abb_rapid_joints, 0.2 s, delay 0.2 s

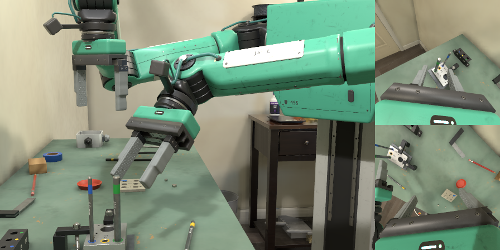R joints 75 38 -55 90 77 -115 46, 641 -257 216, 0 0 -100, 0 -100 0, 110. L joints 87 8 -97 82 39 -75 87, 743 -60 124, 74 2 -68, 3 -100 0, 52. Torso joints 585. Camera 1164 387 299, -77 -62 -16, -63 78 0
T_ROB_R: MoveAbsJ [75.0,38.0,-54.7,90.3,77.1,-115.3,45.7], vmax, fine, tool0;
T_ROB_R: g_MoveTo 110.0;
T_ROB_L: MoveAbsJ [86.7,7.8,-97.0,82.2,39.4,-74.5,86.9], vmax, fine, tool0;
T_ROB_L: g_MoveTo 51.8;
Set_torso [585.5];

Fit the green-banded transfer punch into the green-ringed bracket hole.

T_ROB_R: MoveAbsJ [75.5,37.9,-54.6,90.1,77.3,-115.7,45.7], vmax, fine, tool0;
T_ROB_L: MoveAbsJ [92.0,9.2,-94.9,89.1,44.2,-80.5,87.7], vmax, fine, tool0;
T_ROB_L: g_MoveTo 59.8;
Set_torso [580.3];
